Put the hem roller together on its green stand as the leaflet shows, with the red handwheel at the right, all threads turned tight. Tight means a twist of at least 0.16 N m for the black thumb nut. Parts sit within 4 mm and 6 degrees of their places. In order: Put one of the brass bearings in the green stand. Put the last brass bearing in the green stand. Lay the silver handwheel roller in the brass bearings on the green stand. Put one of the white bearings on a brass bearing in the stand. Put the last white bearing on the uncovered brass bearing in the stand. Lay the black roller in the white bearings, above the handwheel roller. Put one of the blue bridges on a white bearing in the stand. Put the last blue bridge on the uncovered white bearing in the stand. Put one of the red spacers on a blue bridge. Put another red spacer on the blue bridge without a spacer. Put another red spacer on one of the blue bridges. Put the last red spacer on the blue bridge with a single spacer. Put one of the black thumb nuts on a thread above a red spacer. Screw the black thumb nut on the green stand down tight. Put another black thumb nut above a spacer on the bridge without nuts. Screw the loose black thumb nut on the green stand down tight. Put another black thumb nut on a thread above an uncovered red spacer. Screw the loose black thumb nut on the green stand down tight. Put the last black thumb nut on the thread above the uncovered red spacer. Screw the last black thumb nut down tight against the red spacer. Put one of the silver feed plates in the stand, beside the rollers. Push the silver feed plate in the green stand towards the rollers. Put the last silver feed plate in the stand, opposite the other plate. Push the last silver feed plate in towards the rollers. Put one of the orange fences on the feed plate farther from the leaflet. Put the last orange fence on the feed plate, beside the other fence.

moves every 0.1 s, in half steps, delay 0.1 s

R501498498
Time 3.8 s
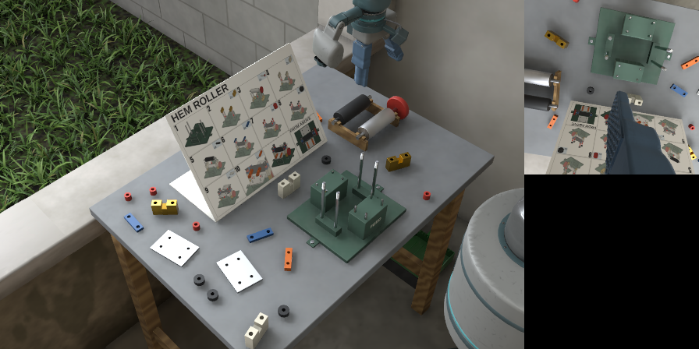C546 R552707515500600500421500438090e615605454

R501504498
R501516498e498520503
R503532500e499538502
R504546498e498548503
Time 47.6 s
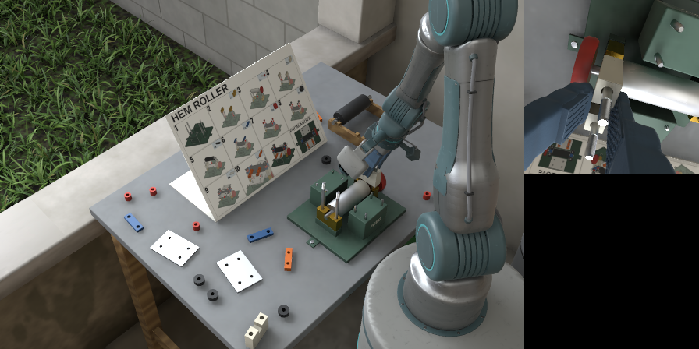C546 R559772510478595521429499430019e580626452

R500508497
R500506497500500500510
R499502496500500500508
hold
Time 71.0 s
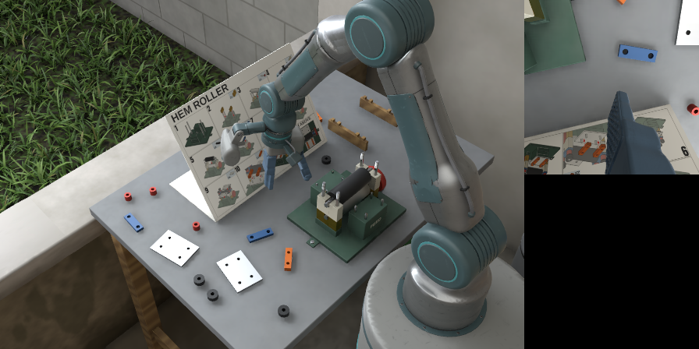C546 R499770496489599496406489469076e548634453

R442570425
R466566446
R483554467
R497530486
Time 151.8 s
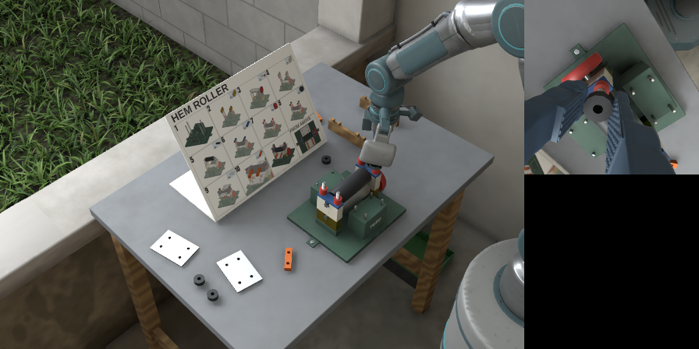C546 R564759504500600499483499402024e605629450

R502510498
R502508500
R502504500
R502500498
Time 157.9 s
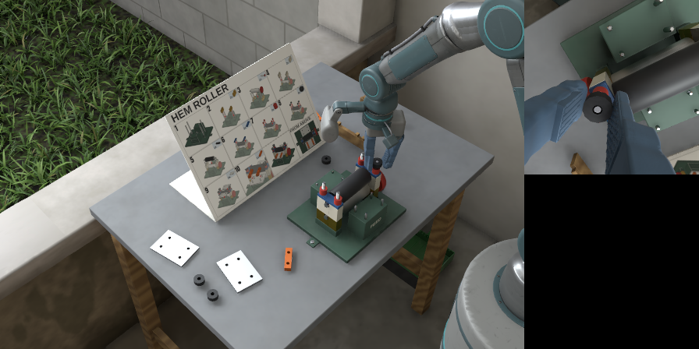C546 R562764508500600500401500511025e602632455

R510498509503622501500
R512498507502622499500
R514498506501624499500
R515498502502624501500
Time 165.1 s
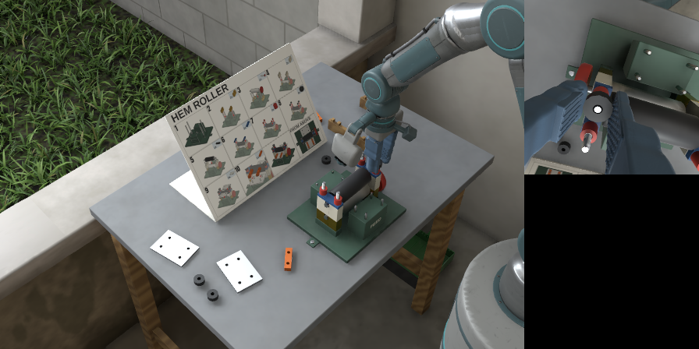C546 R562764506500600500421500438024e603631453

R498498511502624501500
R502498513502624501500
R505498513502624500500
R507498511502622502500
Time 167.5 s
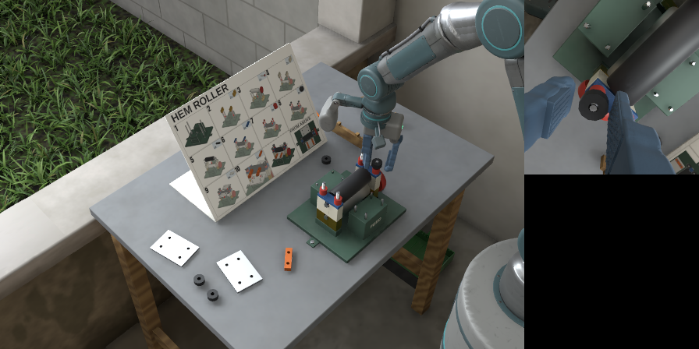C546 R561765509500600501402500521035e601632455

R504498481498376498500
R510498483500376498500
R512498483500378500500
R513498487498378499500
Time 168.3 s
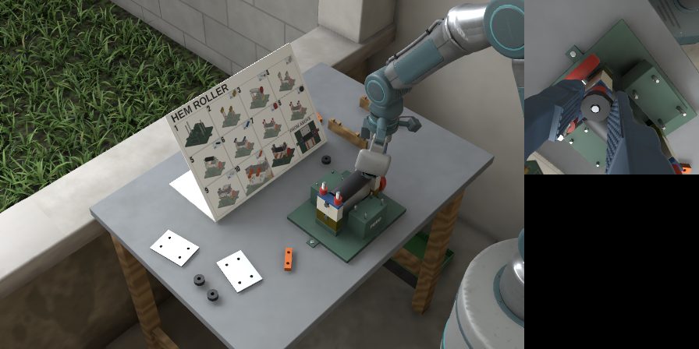C546 R564765505499600501477501403025e603630452

R493498504500596500500
R492498507500620500500
R494498509500624500500
R496498510501624501500
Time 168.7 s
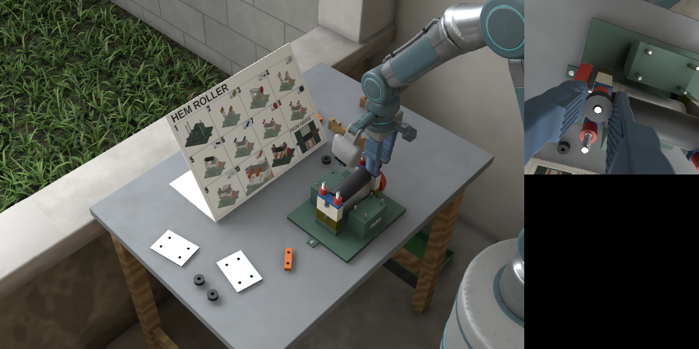C546 R562765506500600500422500438024e602631453

R498498511502624501500
R502498511502624501500
R505498511502624500500
R507498509502622500500
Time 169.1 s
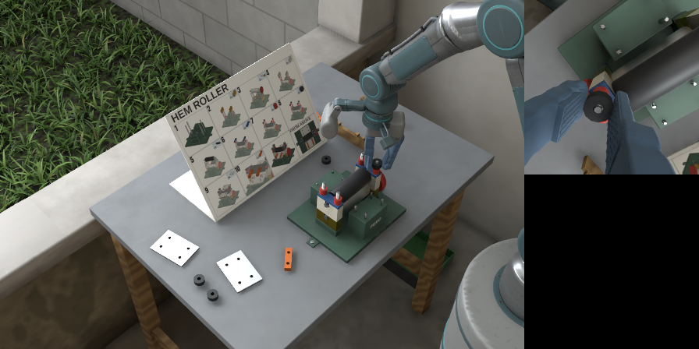C546 R562765508500600500403500523024e602632455

R510498509502622499500
R511498507501624502500
R513496504501624501500
R513498501500622500500
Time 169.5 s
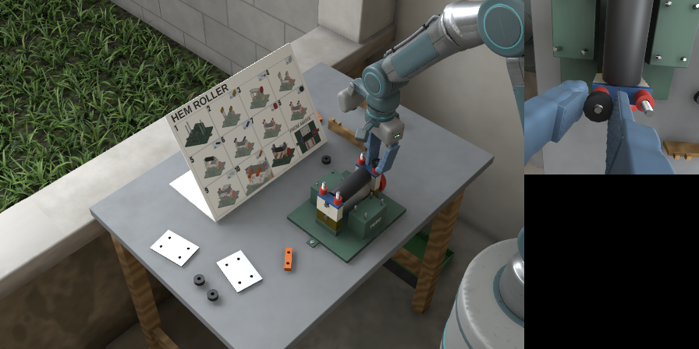C546 R563765510499600500457499590024e603632456

R513498498501622498500
R515498496500624498500
R513498494500616500511
R509498497500574500500
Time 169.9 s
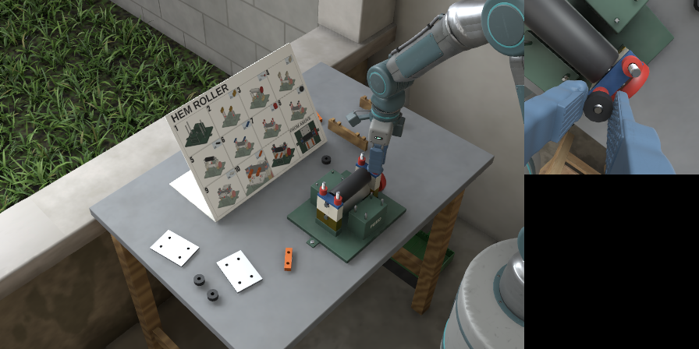C546 R566765510499600501543500590024e604632456

R505496501499520498500
R496496505499454498500
R490498507500404500500
R486500504500380500500
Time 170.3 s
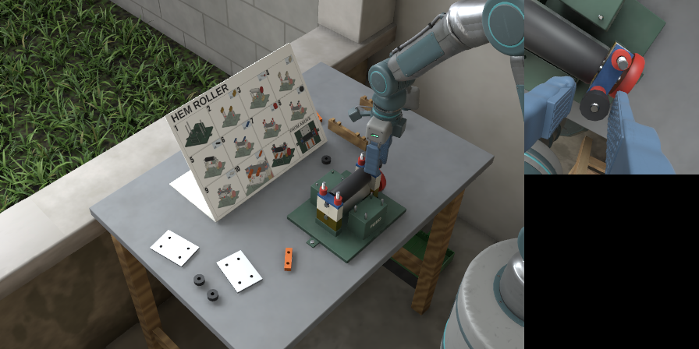C546 R566765511500600500542500591035e604632456

R485498499502376499500
R483496496502376500500
R485496492500376500500
R489498490500376500500
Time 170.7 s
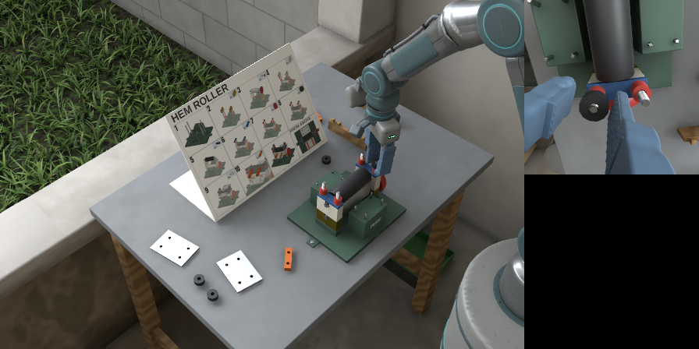C546 R563765511500600501456499590035e602633456

R490498486500376500500
R493498484500376500500
R496498482500378500500
R500498481500378500500
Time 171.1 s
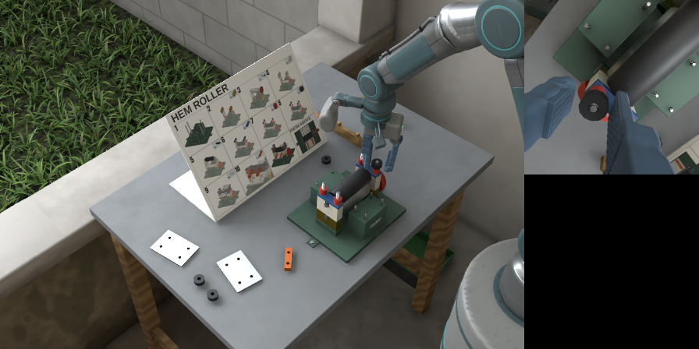C546 R561765508500600501402500521035e601632455

R504496481500378500500
R508498483500376498500
R512498485499376497500
R513498487498376499500
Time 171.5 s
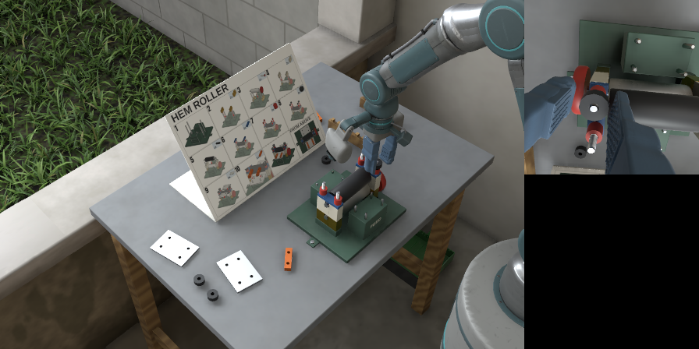C546 R562765505500600501422501437035e602631453

R514498492499386499465
R512498497500428500500
R508498504500472500500
hold
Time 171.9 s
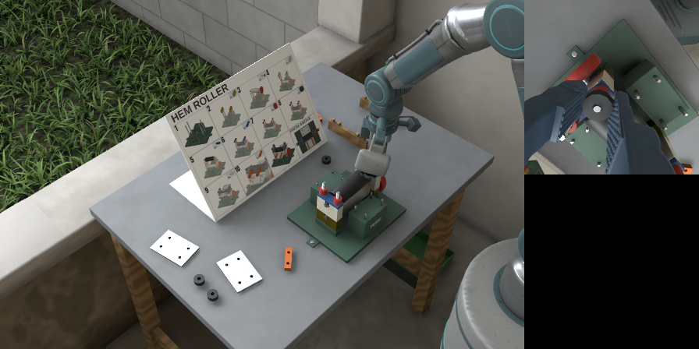C546 R564765505499600501477501403024e603631452

hold
hold
hold
R498498500500552500500
R495498503500600500500
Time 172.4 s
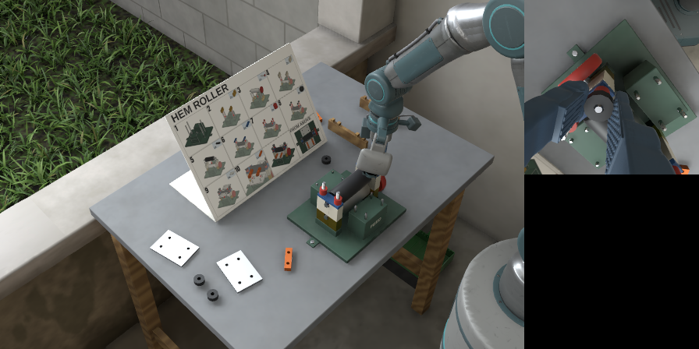C546 R564765505499600501476501403023e603631453

R493498505500624500500
R494498506500626500500
R497498508500626500500
R499498509502626501500
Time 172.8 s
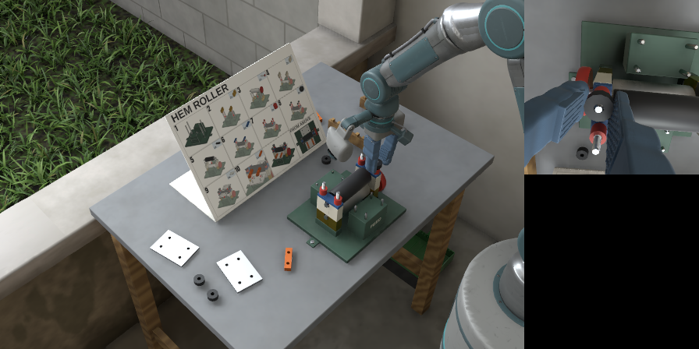C546 R562765506500600500410500456023e602631454

R501498509502626501500
R503498510500626502500
R507498509500626502500
R509498508501626502500
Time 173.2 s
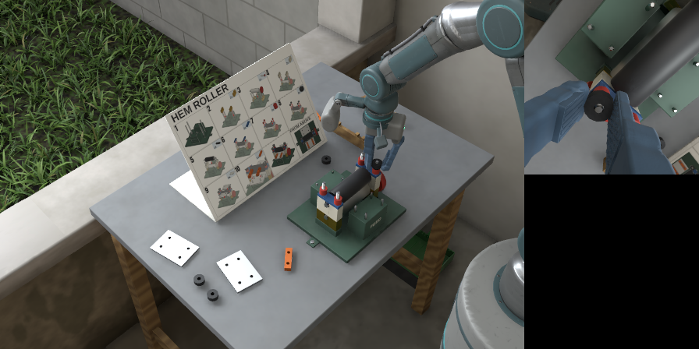C546 R562765509500600500410500543023e602632455

R510498505503624501500
R510498504501622501500
R511498502500624500500
R513498500500624500500
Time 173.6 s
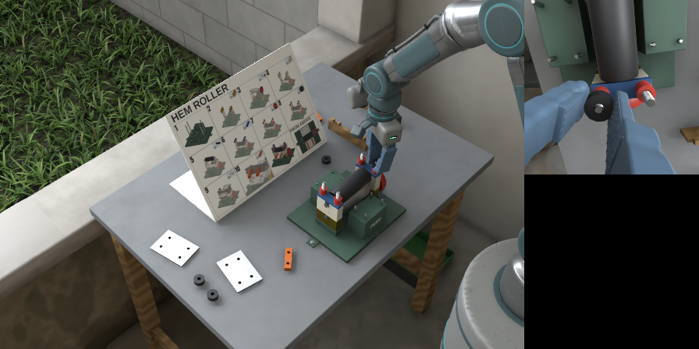C546 R564765510499600500477500597023e603632456

R512498497500624500500
R511498495500614500512
R508498497500574500500
R504498502500520500500
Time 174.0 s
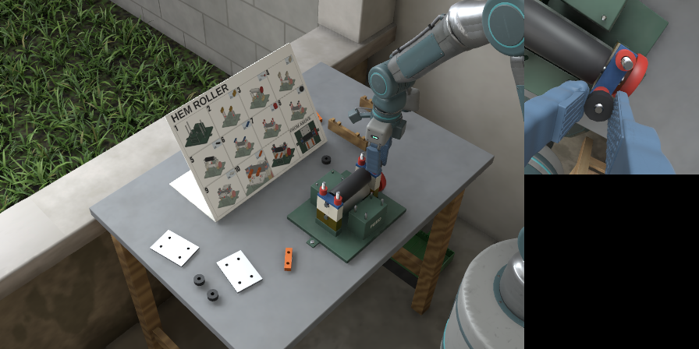C546 R567765510499600501557500582023e604632456

R499498508502454499500
R493496508502404499500
R486496504499380498500
R485498499499376498500
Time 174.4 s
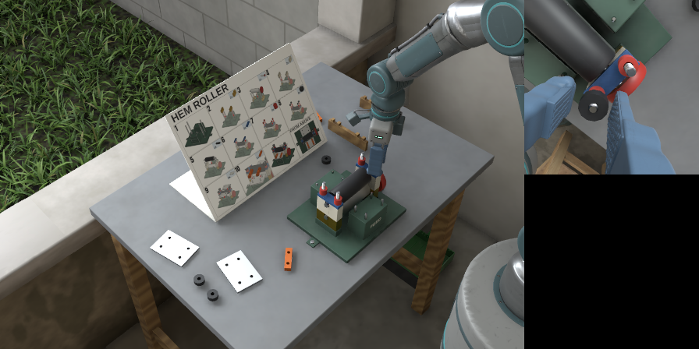C546 R566765512500600501521499598035e604632456

R483498496500376500500
R485496492500376500500
R487498489500376500500
R490498486500378500500
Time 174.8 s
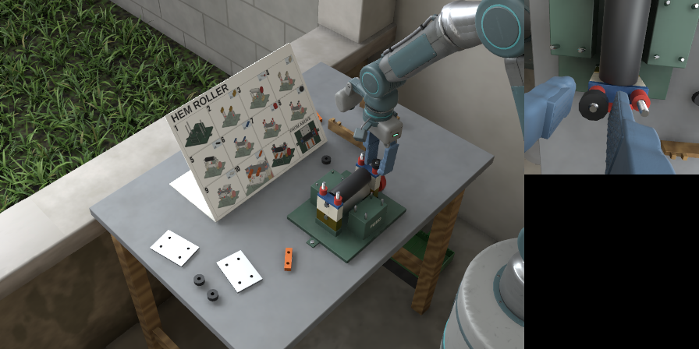C546 R562765511500600501436500577035e602633456

R495498483500378500500
R497496483500378500500
R500498481498376501500
R504498481498376500500
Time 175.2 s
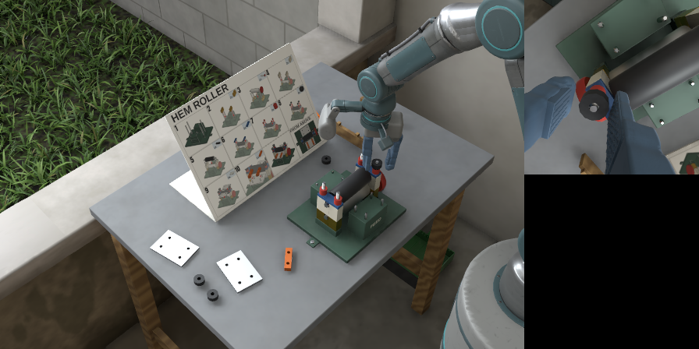C546 R561765508500600501400500499035e601632455

R508498483500376500500
R510498484500386500465
R510498492498428499500
R509498503499480499500
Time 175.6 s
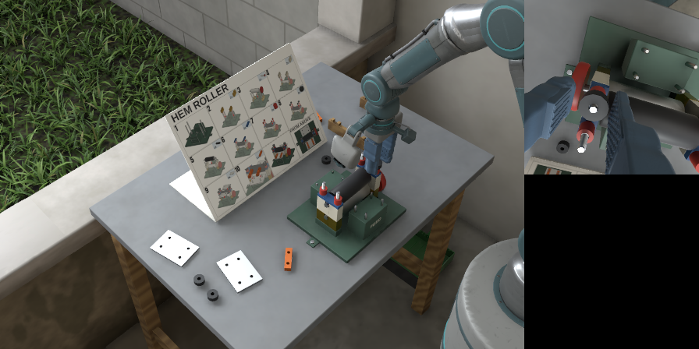C546 R562765504499600501434500425035e602631453

R502498509500546500500
R495498507500596500500
R496498510500620500500
R497498512502624501500
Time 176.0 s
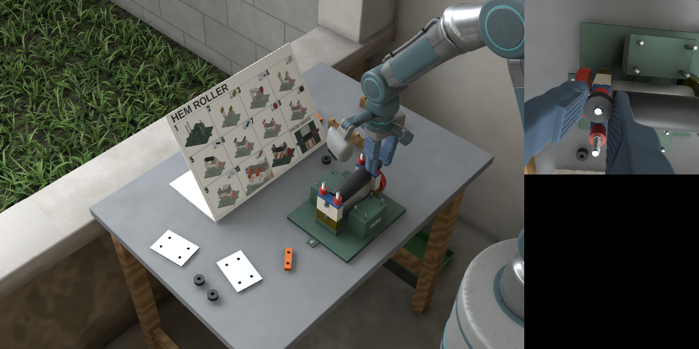C546 R562765506500600500410500457023e602632454

R500498513502624501500
R503498512502624500500
R507498511502624500500
R510498509502622499500
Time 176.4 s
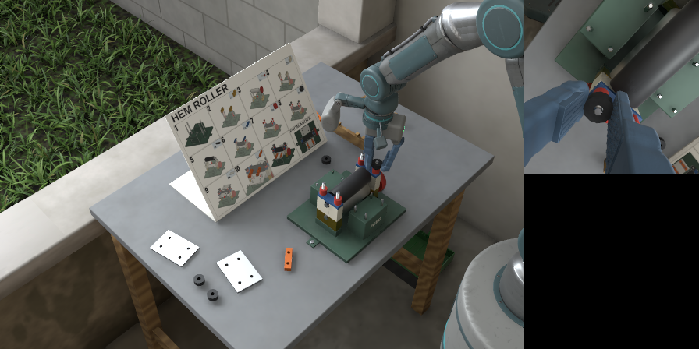C546 R562765509500600500410500544023e602632455

R512498507502622499500
R513498507501622501500
R515498502502624501500
R515496501500624500500
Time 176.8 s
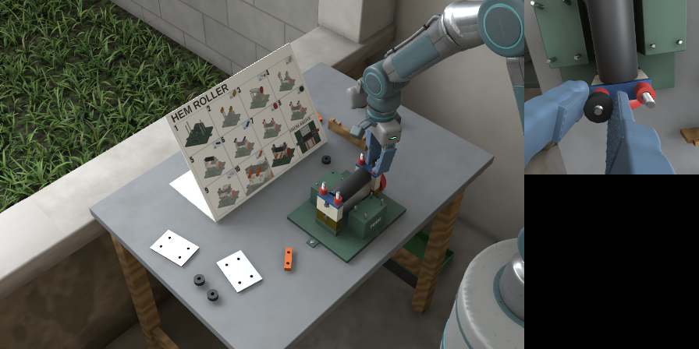C546 R564765510499600500477499597023e603632456

R514498498500622498500
R513498494500614498512
R511496496500574500500
R507496500500520500500
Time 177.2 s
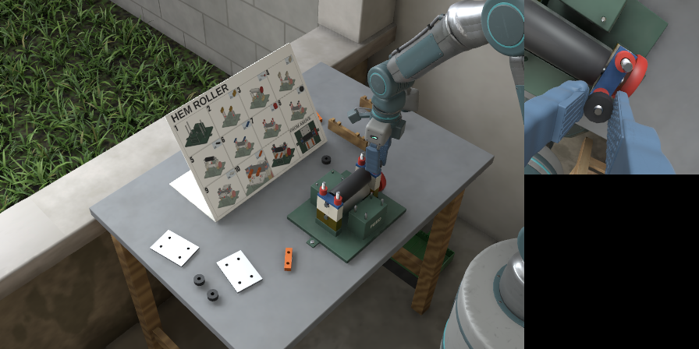C546 R566765510499600501558500582023e604632456

R499498506499454498500
R492500509500404497500
R485498506502380499500
R485496499500376500500
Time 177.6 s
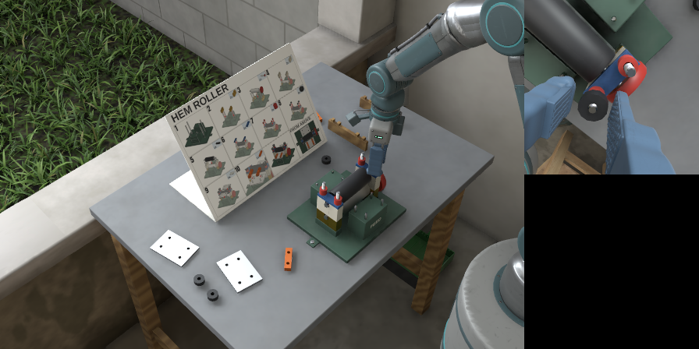C546 R566765512500600501521499598035e603632457

R485496493500376500500
R485498492500376500500
R487498489500376500500
R490498486500378500500
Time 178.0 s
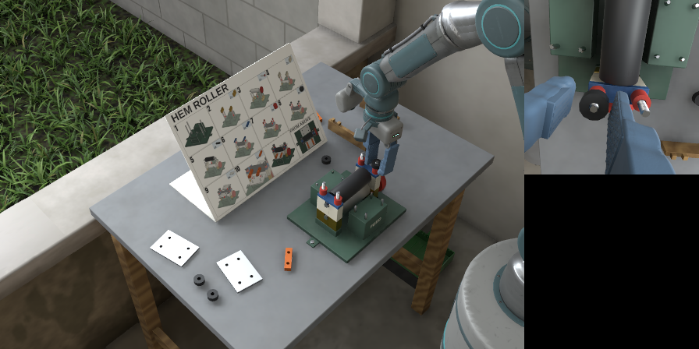C546 R562765511500600501437500577035e602633457

R492498483500378500500
R496498482500376500500
R500498481500376500500
R504498481500378500500
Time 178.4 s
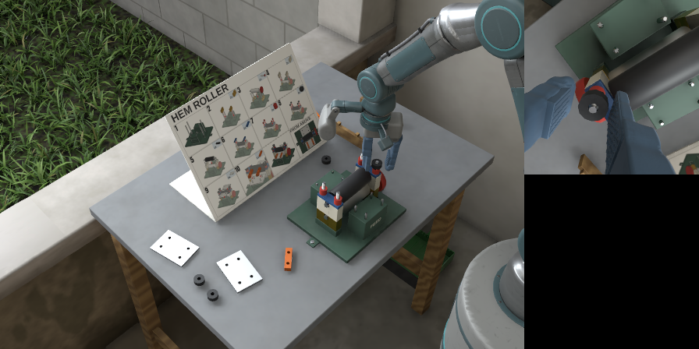C546 R561765508500600501400500499035e601632455

R508498483498378500500
R509498486498384499500
R508498491500426500500
R504498496500472500500
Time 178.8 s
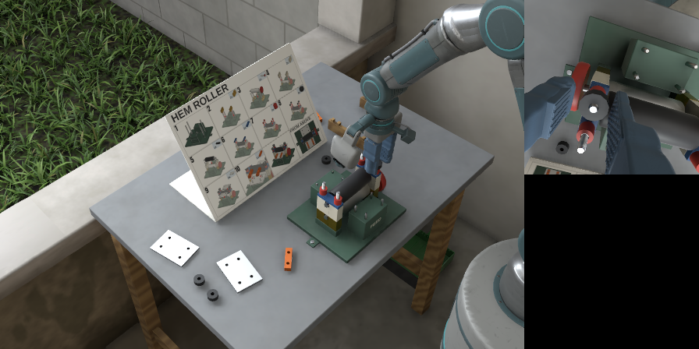C546 R562765505500600501434500425035e602631453

hold
hold
R504496502500502500465
R505496503500506500500
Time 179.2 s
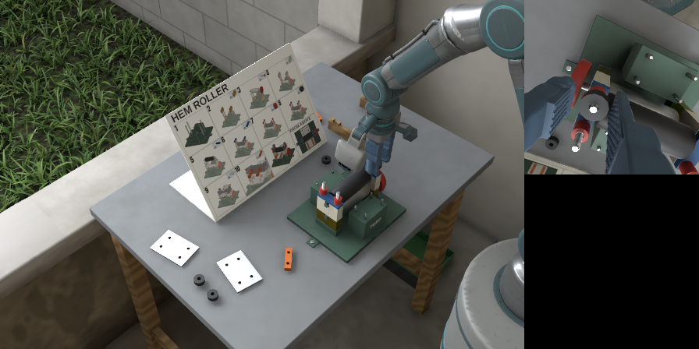C546 R562765504500600501438500422035e602631453

R502498506500534500500
R497498505500566500500
R496498507500584500500
R497498508502588501500
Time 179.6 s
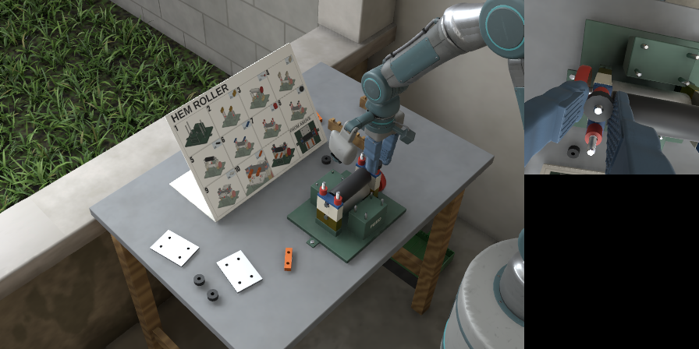C546 R562765506500600500417500445023e602632454

R498498508503588499500
R499498508500586500500
R501498508500586500500
R502498508502586500500
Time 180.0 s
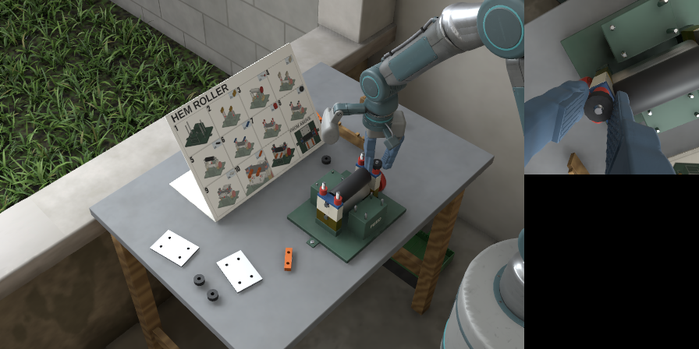C546 R562765508500600500400500505023e602632455

R503498508502586500500
R504498507502582499500
R501498497500486500500
hold
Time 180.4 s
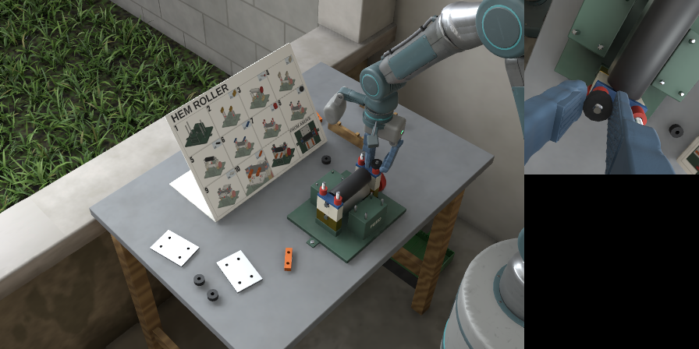C546 R562765509500600500417500556025e602633456

hold
hold
hold
R501498497500504500500
R501498497500506500500
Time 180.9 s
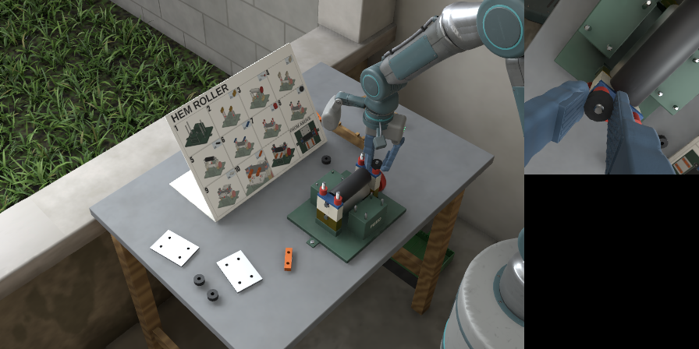C546 R562765509499600500407499536023e602632455

R501498497500506500500
hold
hold
R497498499499502498510
R495498498501502497509
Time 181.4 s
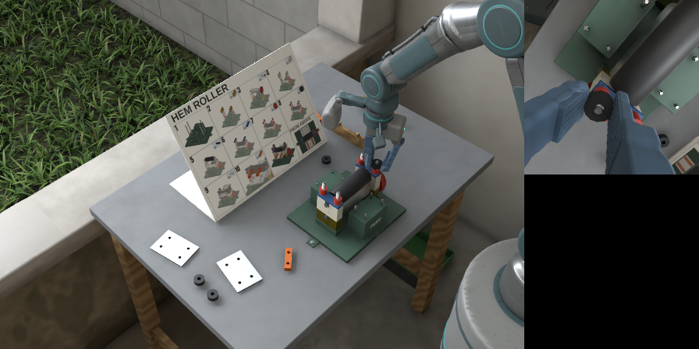C546 R562765509499600500407499538023e602632455

hold
hold
hold
hold
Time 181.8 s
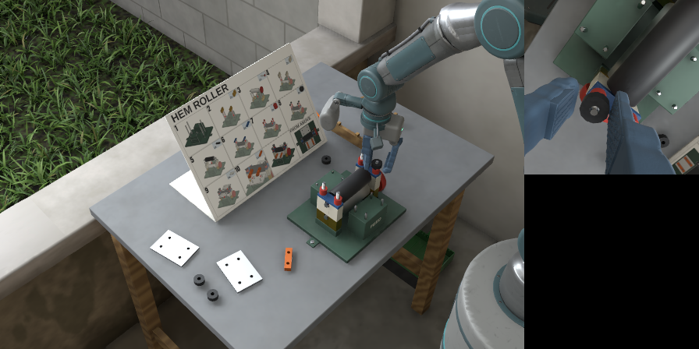C546 R561765509500600501408500539032e601633455

hold
R500466500500496500500
R498438505500490500506
R482442529501474502500
R461476556498454501500
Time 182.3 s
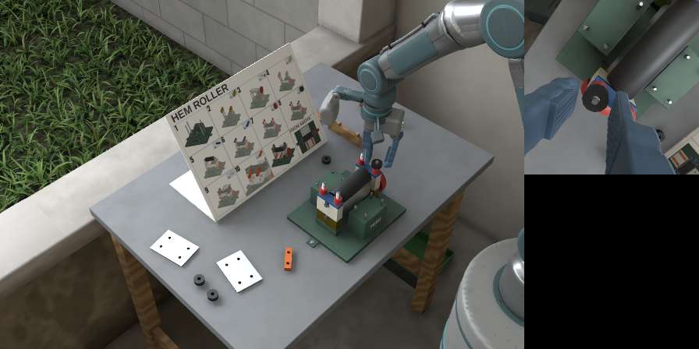C546 R561759509500600501407500536032e603631453

R441518584497436499500
R429548599498426500500
R431568600500422502500
R435578595502428502500
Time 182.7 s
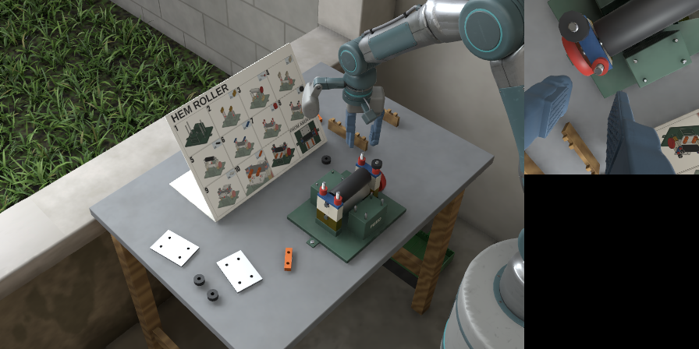C546 R550760525500600499400500495038e595640464

R443590583502456500500
R450596568502484501500
R468586543
R483566521503500503500
